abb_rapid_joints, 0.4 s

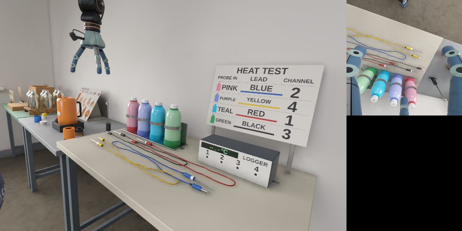R joints -40 11 97 -5 66 -48, 356 292 359, 0 0 -100, 0 100 0, 142, tips 0 -82 147, 71 41 147, -71 41 147. Torso joints 282. Base. Camera 157 -526 345, 60 78 -20, 80 -60 6
MoveAbsJ [-40.5,11.4,96.6,-5.4,66.4,-47.6], vmax, fine, tool0;
g_MoveTo 142.1;
Set_thumb [0.0,-81.8,146.7];
Set_index [70.7,40.8,146.7];
Set_middle [-70.7,40.7,146.7];
Set_torso [282.2];
Set_base [0.0,0.0,0.0];

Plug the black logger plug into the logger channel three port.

MoveAbsJ [-40.7,11.2,96.8,-5.4,66.4,-47.4], vmax, fine, tool0;
Set_base [36.4,-16.0,2.8];
